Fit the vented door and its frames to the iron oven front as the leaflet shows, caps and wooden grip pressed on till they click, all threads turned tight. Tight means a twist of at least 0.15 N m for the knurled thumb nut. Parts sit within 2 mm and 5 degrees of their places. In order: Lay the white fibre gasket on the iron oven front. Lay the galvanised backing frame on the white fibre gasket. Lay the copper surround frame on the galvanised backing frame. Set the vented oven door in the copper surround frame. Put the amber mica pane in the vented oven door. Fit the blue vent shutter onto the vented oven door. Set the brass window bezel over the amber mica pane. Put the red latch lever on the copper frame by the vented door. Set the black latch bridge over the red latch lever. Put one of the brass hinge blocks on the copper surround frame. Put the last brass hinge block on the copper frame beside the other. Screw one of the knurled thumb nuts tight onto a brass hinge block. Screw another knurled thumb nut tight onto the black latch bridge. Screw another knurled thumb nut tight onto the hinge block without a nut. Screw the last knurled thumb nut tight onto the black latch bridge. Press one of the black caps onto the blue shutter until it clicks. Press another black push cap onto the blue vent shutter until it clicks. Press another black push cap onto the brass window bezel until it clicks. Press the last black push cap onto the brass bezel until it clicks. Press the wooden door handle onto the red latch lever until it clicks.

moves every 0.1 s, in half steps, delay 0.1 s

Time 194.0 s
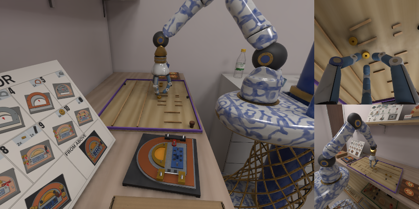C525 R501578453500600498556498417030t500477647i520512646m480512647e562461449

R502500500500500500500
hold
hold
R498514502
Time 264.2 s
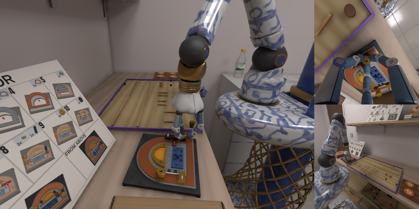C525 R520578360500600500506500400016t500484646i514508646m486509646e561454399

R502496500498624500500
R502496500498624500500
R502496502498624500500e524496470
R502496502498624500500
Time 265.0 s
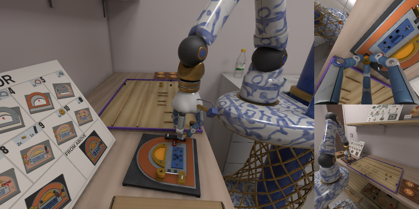C525 R520578360500600500401500515016t500484646i513508646m485509646e569453387

R504496501498624500500t500509496i490492494m511489493
R506496499500624500500
R506496499500624498500
R506498499498624498500
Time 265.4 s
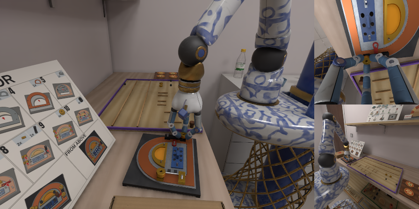C525 R520578360500600500450500586016t500485646i514508646m486509646e572454382

R506498499498624500500i488492493
R506498499500626500500
R504498499500626498500i485494492m509493494e523510462
R504498499500620498500t500506497i488496495m507496496
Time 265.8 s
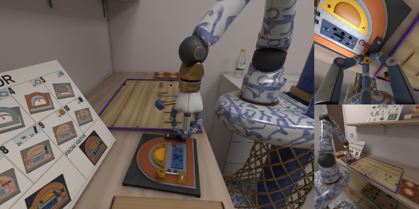C525 R520578360500600500536500593015t500485646i517506647m487504645e576456376

R504498499500598500500t500502499i496499498m502499499
R504498501500572500500t500499500i500501500m499501500
R504500501500538500500i501501500m498501500
R504500501500514498500t500499499m498502500
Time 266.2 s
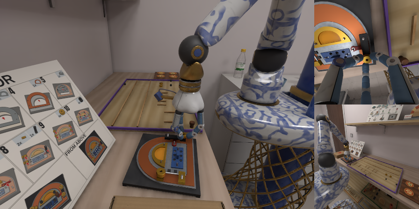C525 R520577360499600500579501561019t500482647i518507647m486505645e579457371

R502500502t500499499i501502499m497502500
Rt500499499i501502499
hold
hold
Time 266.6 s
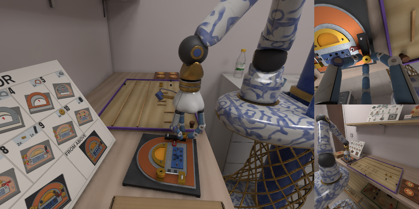C525 R521577360500600500580500561024t500480646i520509646m483507645e578457372

hold
R500502502
hold
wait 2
R500498500502476502500
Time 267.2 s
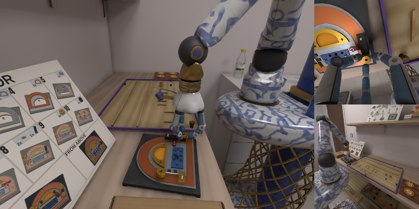C525 R521578360500600500580500561024t500480646i520509646m483507645e578457372

R500498500502446502500
R500500500500414500500t500502499
R498500502500392500500t500501500m499501500
R498498500500378500500t500499501m499502501
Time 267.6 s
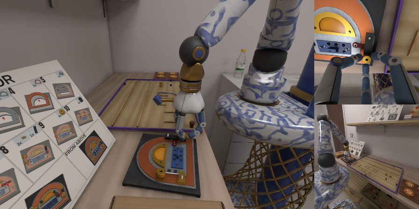C525 R521578360500600500535500594023t500481645i520509646m483507645e576456376

R500498500500376500500i499501500
R500498500500374500500m499502501
R498498500502374500500t500499500
R498498500502376500500
